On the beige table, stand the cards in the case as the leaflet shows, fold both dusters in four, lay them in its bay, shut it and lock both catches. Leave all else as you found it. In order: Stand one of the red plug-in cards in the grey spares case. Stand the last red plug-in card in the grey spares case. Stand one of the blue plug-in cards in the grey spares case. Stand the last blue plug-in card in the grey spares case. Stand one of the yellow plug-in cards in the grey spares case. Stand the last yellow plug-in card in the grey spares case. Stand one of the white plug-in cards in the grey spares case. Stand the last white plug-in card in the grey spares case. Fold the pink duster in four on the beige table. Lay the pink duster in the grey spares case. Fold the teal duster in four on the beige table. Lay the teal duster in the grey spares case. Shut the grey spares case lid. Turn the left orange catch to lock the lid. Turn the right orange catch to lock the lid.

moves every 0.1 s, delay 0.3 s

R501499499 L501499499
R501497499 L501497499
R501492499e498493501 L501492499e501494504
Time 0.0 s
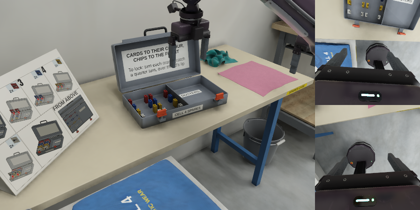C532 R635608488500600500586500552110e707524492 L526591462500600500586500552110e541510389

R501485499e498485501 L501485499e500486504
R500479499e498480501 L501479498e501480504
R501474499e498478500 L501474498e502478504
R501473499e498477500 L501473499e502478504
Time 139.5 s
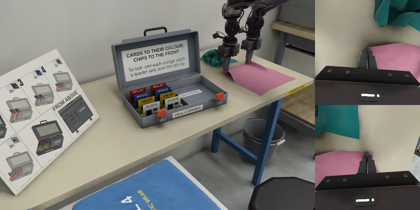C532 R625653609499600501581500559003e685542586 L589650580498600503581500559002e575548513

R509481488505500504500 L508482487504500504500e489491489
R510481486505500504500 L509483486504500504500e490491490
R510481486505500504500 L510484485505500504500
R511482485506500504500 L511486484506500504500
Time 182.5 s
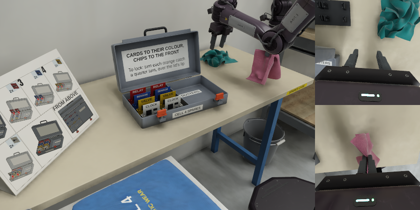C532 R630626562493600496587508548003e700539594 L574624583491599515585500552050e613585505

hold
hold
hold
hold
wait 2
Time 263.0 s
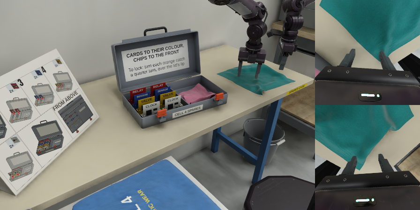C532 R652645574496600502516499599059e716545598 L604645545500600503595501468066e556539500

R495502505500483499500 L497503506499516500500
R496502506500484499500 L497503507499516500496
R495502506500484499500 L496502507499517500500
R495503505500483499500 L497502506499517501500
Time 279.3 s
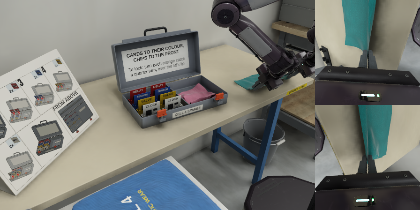C532 R660653561469580551459440569003e704553594 L611653531470581551542559431003e560558492

R502500500500500500500
hold
hold
R501499500500500500516 L500499499500500501516
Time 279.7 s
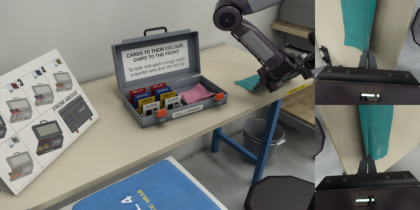C532 R661654561469580551459440569003e703554593 L611654531469580551541560431003e562560493

hold
L500499499
hold
hold
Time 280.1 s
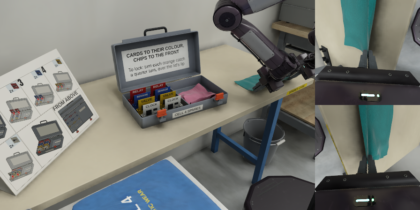C532 R661654561469580551459440569003e703553594 L611654531469580551541560431003e562560493

R501500500
hold
hold
hold
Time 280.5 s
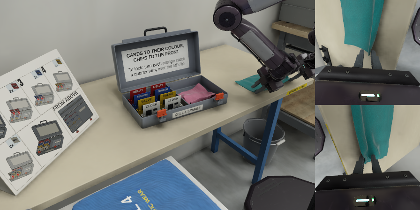C532 R661654561469580551459440569019e703553594 L611654531469580551541560431019e562560493

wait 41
R501499499 L501499499500500500503
R501497498 L502497498e499502494
R502495496500500500505 L503495496500500500506e501504493
R504492494 L505492493e502507493
R506489492501500500509 L506488492501500500510e504510494
R506487492 L506487492e506512496
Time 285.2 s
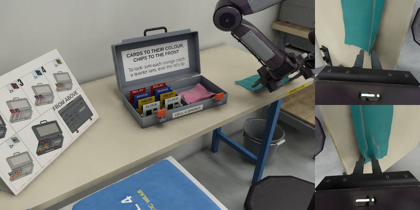C532 R661653560469580551459440569019e704553594 L611653530469580551541560431019e562560492

R505487492500500500510 L506487492500500500504e506512494
R503487494 L506487493e503519465
R501486495499500500500 L502486495499499500500e503521437
R499483495499500500505 L496484494499499500505e502512441
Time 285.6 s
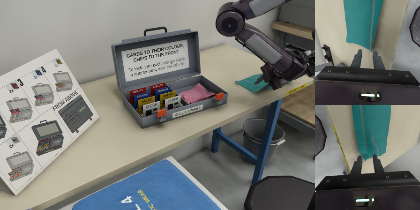C532 R663647557469580552459440569033e712556593 L614647527470580551541560431033e564565490

R497481496499500499500 L494481496e500502459
R497482499499500499500 L495481499499501500500e499498474
R498486501499500500500 L497485501e499498483
R499491501499500500500 L499491501e500499490
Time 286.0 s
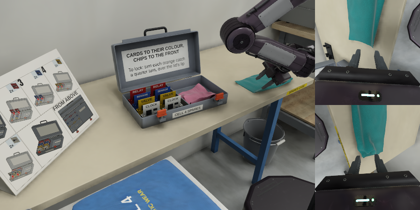C532 R663640555470581550458442570038e723559592 L613640525470581550542558431038e565571467

Le500500496
R500499499500500500503 L500499499500500500503
hold
L501499499
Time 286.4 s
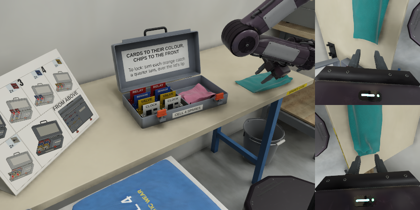C532 R662636556471582549458443571038e731561590 L612636526470582549542557430038e565570461

hold
hold
hold
hold
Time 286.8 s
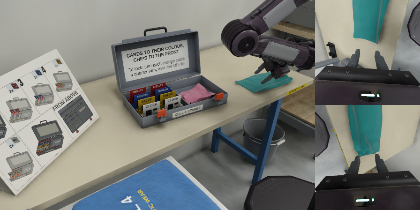C532 R662636556471582549458443570041e731562590 L611636525470582549542557429041e565570461

R498500499498503501500 L498497498
R496500500496506501504 L493494498499500499500e494488488
R494501500494510502500 L488490498
R492501500492513502507 L485488498499500499500
R491501501491514502500 L484486498498500499500
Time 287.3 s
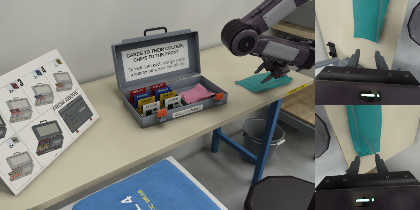C532 R661636556472583548462445574041e734564587 L610635525471583548542556429041e564568459

R492501502492514503508 L485486498498500499500
R491501502492513503500 L486487498498500498500
R491501502492512503503 L487488498
R492501501492512502500 L487489496498500499500
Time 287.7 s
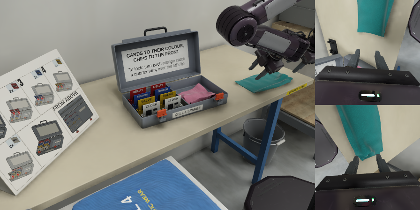C532 R657637557479588542480454587051e745575574 L602630525472584546543554428041e557554449

R492500502493512502500 L488489497e499474482
R492501502493513503503 L487489496498501499500e500479487
R491501502492514503500 L486490496497501498500
R491502501491514503503 L483490497
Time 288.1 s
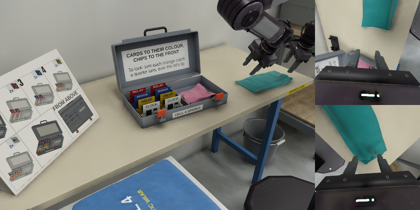C532 R653638557483593534499466594054e748585556 L595624525473586544544552427041e556540439

R491503500492514502500 L482491496498500499500
R491503500493514502503 L481491496497500498500
R491503500493514501500 L479491497496500498500
R491504500494515500503 L477491497496500498500
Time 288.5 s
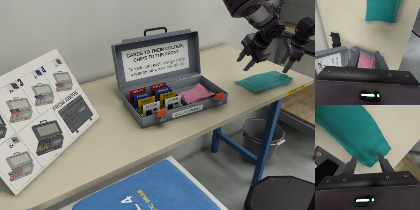C532 R648639558486596525520478595060e744591540 L588620523475587542545549425041e555532436

R491505501495516499500 L476492497496500498500
R491505501495516499503 L475493497496500498500
R492505500495516500500 L474493497496500498500
R492506499495515500503 L474493497496500498500
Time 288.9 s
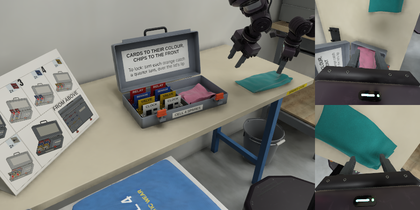C532 R644641558491598518542488590066e736595532 L577616522478590537546543422041e556525435

R492506499495515499500 L474494497496500498500
R491506500495516499504 L473494497496500498500
R491506500495516500500 L473494497496500498500
R491506499495515500503 L474494497496500498500
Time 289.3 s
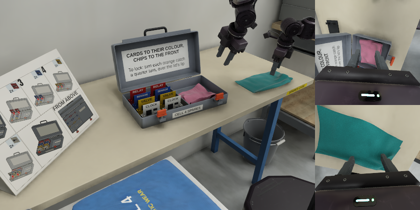C532 R640644558496599511563494578072e728596529 L565613521481593531548536420041e557521433

R491506499495515499500 L474494498496500498500
R492505500495514499500 L477495498496500498500
R494504500497511500500 L483495498497500498500
R497502499498506500500 L490496499
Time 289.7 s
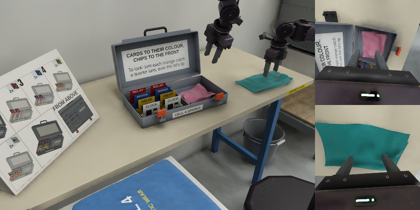C532 R635647558499600504579498561079e721597527 L552611520485596525549529418041e557520433

hold
R502500499
hold
hold
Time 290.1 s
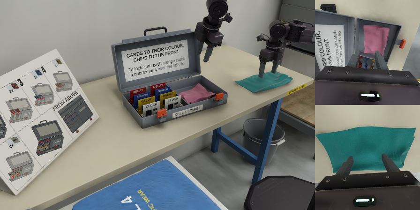C532 R633648558500600500586500552079e717597526 L546610519487597522550526417041e556521433

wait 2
R502499501
R502499501
L502499500
hold
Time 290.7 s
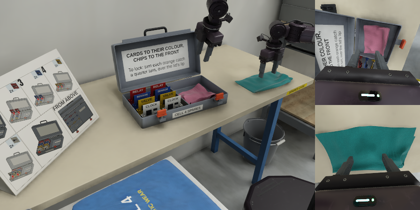C532 R633649558500600500585500552079e717597526 L547610519487597522550526417041e556521433

hold
R501502499
R501504499
R501506500
R500508500
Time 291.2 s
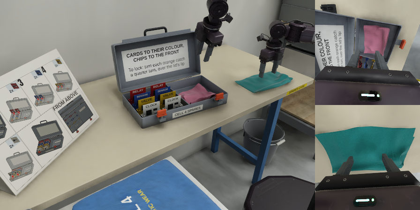C532 R633649558500600500585500552079e717597526 L547610519487597522550526417041e556521433

R500509499
R500509499
R501508499
R501506499
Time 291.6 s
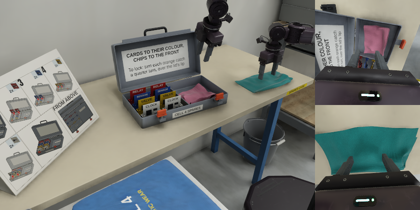C532 R633652558500600500585500552079e717597526 L547610519487597522550526417041e556521433

R501505499
R501504500
R501503500
R501503500
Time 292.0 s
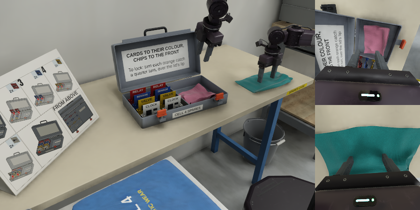C532 R632656558500600500585500552079e718597527 L547610519487597522550526417041e556521433

R501502500
R501501500
R501501499500501500495
hold
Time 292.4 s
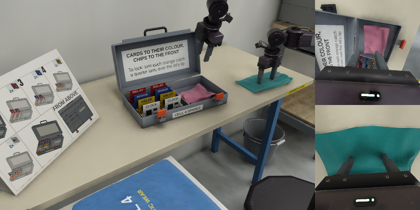C532 R632657558500600500585500552079e717597527 L547610519487597522550526417041e556521433

hold
hold
R502501499
hold
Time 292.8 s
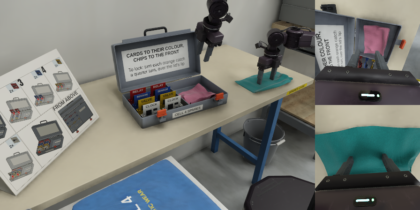C532 R632657558500600500586500551078e717597527 L547610519487597522550526417041e556521433

hold
R502501499500500500494
hold
hold
hold
